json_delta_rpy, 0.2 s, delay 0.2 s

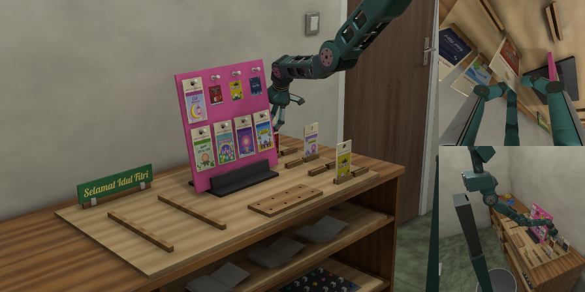R 656 -140 141, 28 20 -94, -42 91 7, 13, tips 0 -9 153, 24 14 152, -8 4 153. Base. Camera -566 1298 676, 68 -67 -30, -71 -70 -4

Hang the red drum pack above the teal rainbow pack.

{"arm": {"grip": 0.02, "index": {"index_x": -14.7, "index_y": -9.4, "index_z": -5.1}}}
